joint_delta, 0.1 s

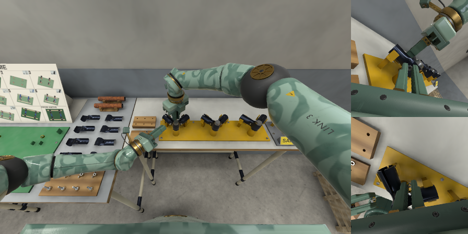R joints 93 -5 -123 50 -90 77 -11, 541 -2 84, -1 -1 -100, 64 -77 0, 9. L joints 48 41 -97 95 -80 -44 12, 475 61 86, 71 -70 0, -57 -57 59, 9. Torso joints 402. Base. Head 0 50. Camera 123 0 585, 64 0 -77, 0 -100 0

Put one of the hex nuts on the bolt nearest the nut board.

R500500500500500500500491 L496483497469485499521491 B500500500
